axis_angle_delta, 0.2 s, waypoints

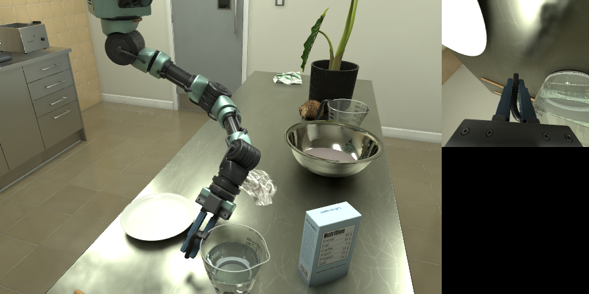R 557 -14 51, 19 -65 -73, 78 56 -29, 12. Camera 1085 -195 600, -79 39 -47, 44 90 0

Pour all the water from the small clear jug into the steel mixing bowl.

position: 0.0 0.1 -0.1; rotation: 0.44 -0.59 0.67 0.9; gripper: 0.0
